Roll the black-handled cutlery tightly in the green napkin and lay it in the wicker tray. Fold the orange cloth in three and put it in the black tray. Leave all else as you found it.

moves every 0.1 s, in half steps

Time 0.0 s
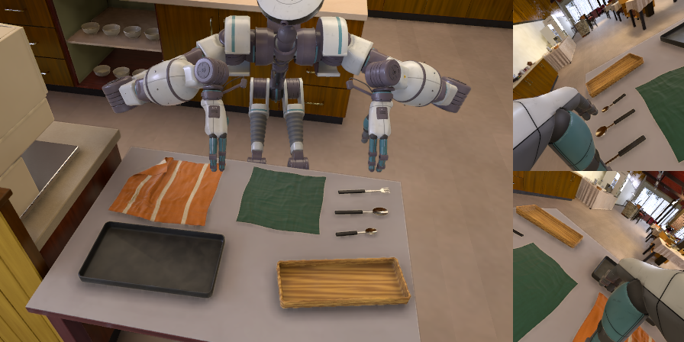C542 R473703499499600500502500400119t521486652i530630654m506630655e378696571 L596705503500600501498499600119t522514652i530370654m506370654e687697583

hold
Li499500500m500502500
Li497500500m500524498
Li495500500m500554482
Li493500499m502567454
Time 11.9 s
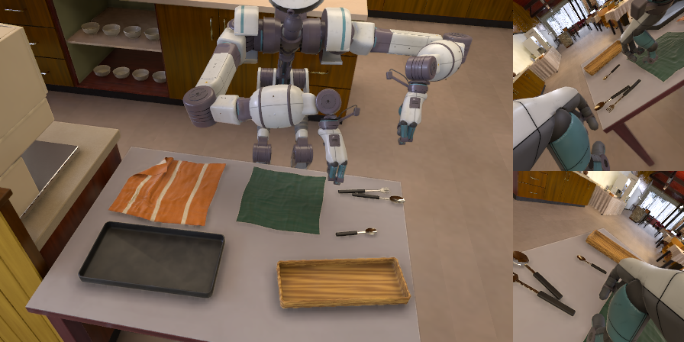C542 R567727498500600500506500400016t524533633i526584635m508554593e455694550 L633716536500600500517500598013t524465633i526419635m508446593e710681650

R448448496
R441440496
R441444496
R456456498
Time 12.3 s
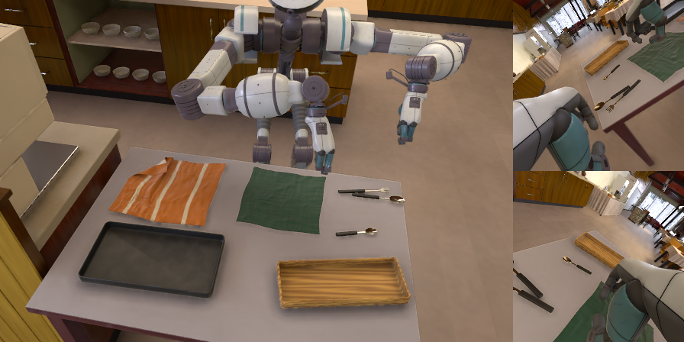C542 R555715497500600499506499400016t524533633i526584635m508554593e445688553 L633716536500600500517500598013t524465633i526419635m508446593e710681651

R473472498
R487488499
hold
hold
hold
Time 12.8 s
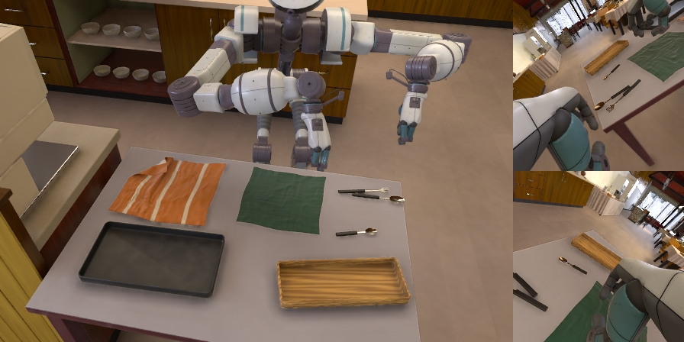C542 R552712497500600500506500400016t524533633i526584635m508554593e442686553 L633716536500600500517500598013t524465633i526419635m508446593e710681651

hold
R510508500t500501500
R525522500t500503499i500497499m500500499
R546540503t500501500i500499500m500500499
R561552504t500501500i500498500
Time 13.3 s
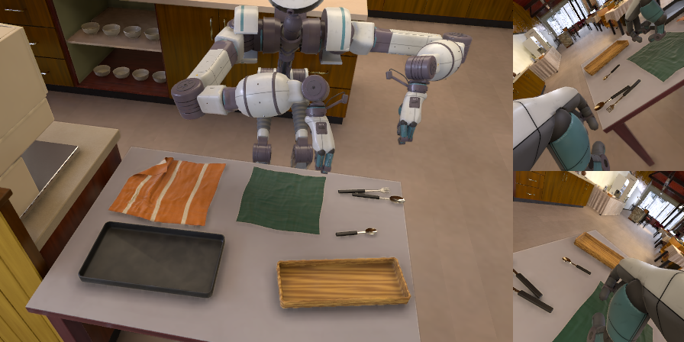C542 R557716497500600500506500400014t524534632i526583635m509554592e447688552 L633716536500600500517500598013t524465633i526419635m508446593e710681650

R573562505t501505499i501495499m500500497
R575564504t500499500i500500501m500500501
R574564507t500503499i500497499m500500499e564540491
R565562507t499498501i499502501m500500502e558538494
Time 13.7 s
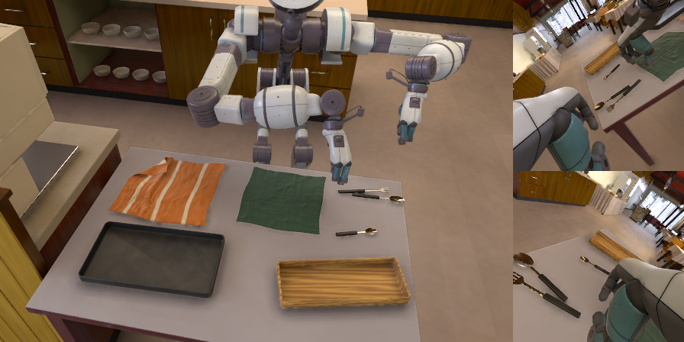C542 R573730498500600500506500400012t524536632i526581635m509554592e460695549 L633716536500600500517500598013t524465633i526419635m508446593e710681650

R550560504i500501500
R531554501t500498501
R515546501
R502540501
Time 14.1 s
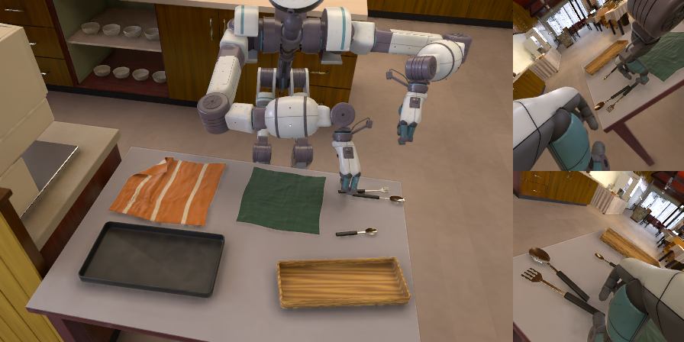C542 R581742498499600500506500400013t524535633i526582635m509554593e467700549 L633716536500600500517500598013t524465633i526419635m508446593e710681651

R500530500
R500520500
R500510500
hold
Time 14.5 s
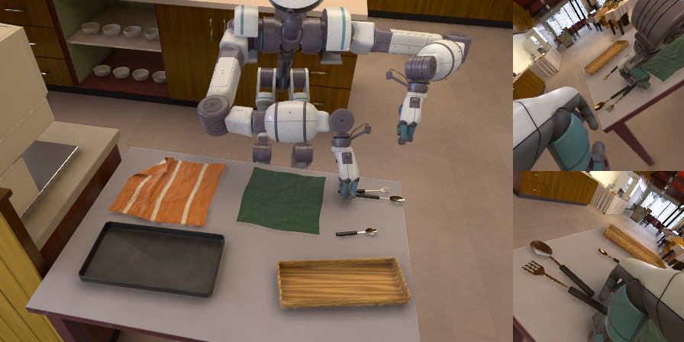C542 R581747499500600500506500400013t524535633i526582635m509554593e466703550 L633716536500600500517500598013t524465633i526419635m508446593e710681651

hold
R500504500
R500508500
hold
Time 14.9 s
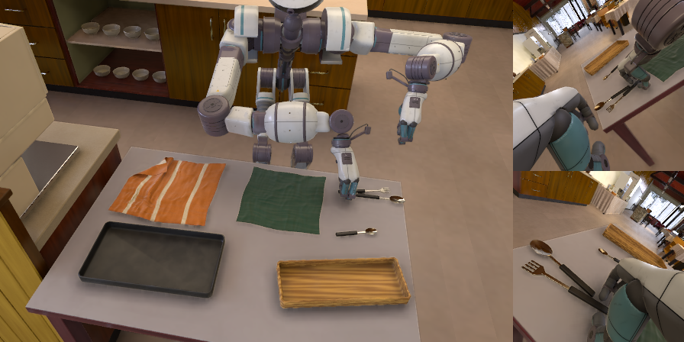C542 R581747498500600499506499400013t524535633i526582635m509554593e466703550 L633716536500600500517500598013t524465633i526419635m508446593e710681651

R500504500502502500500
hold
hold
Rt500503500i500498501 L500498500
R500502502t500505500i500496501
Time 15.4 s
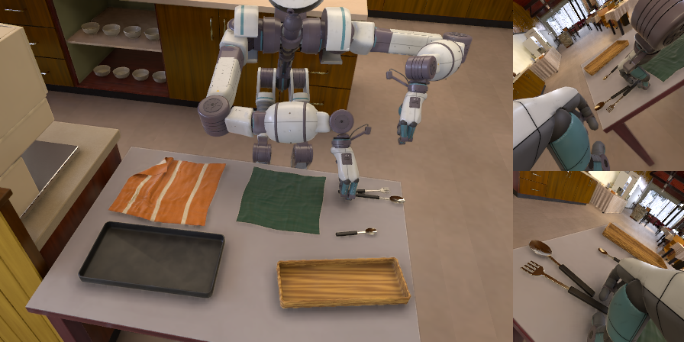C542 R581747498500600500505500400012t524535633i526581634m509554593e467703550 L633716536500600500517500598013t524465633i526419635m508446593e710681651

hold
Ri501496500
R500502500i501495500
Rt500501500
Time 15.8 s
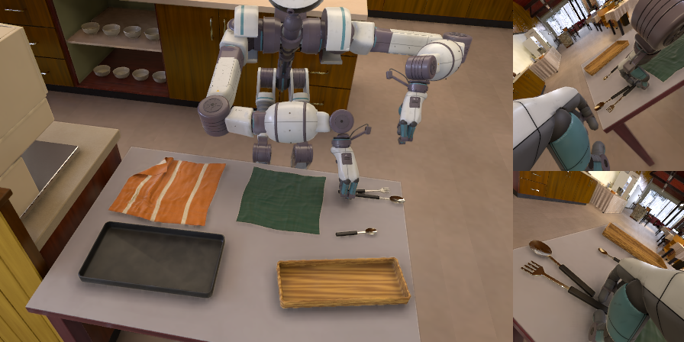C542 R581747498500600500505500400005t524540633i527576635m509554593e467703550 L633715536500600500517500598013t524465633i526419635m508446593e710681651

Rt500502500i500496501
Rt500503500i500496501
Rt500504500i500496500
Rt500499500i500499500
